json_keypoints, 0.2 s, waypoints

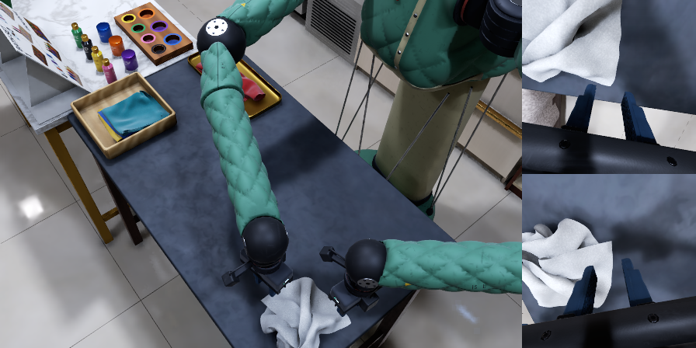R 758 351 82, -1 2 -100, 25 -97 -3, 32. L 627 485 81, 2 0 -100, -100 -5 -2, 33. Base. Camera 992 712 1104, -30 -50 -81, -86 51 0
{"right": {"points": [759.9, 348.3, 201.5, 751.5, 376.5, 82.3, 764.8, 325.8, 80.9]}, "left": {"points": [624.2, 484.8, 201.2, 600.5, 483.1, 80.6, 653.6, 485.9, 81.8]}, "base": [0.0, 0.0, 0.000]}

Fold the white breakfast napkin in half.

{"right": {"points": [760.0, 353.0, 197.1, 751.8, 381.8, 78.0, 765.5, 331.2, 76.4]}, "left": {"points": [623.9, 489.7, 197.3, 600.4, 488.3, 76.6, 653.5, 491.1, 78.0]}, "base": [0.0, 0.1, 0.001]}
